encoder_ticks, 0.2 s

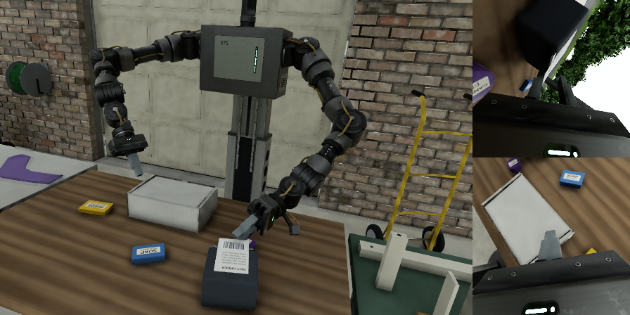R joints 75 36 -100 87 -32 2 -111, 607 -131 140, 24 59 -77, 93 -38 0, 0. L joints 46 38 -84 67 16 -3 -5, 717 261 91, 86 -41 -32, 40 14 91, 29. Torso joints 828. Base. Camera 1299 457 531, -88 -33 -35, -37 93 7
2901,2453,906,3034,1680,2075,789,0,2574,2477,1092,2813,2230,2019,1993,29,828,0,0,2048

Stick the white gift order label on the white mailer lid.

2901,2452,906,3032,1681,2077,788,0,2575,2474,1092,2809,2228,2020,1993,0,828,0,0,2048
